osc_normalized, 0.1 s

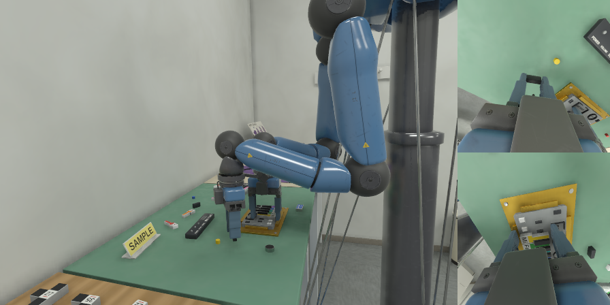R 280 66 835, 0 0 -100, 100 0 0, 68. L 328 238 854, 1 0 -100, 48 -88 0, 31. Base. Camera 95 885 1161, 34 -93 -15, -94 -33 -5

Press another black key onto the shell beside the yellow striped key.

[0.000, 0.000, 0.000, 0.000, 0.000, 0.000, -0.49, -0.002, 0.000, 0.032, 0.000, 0.000, 0.000, 0.54, 0.000, 0.000, 0.000]
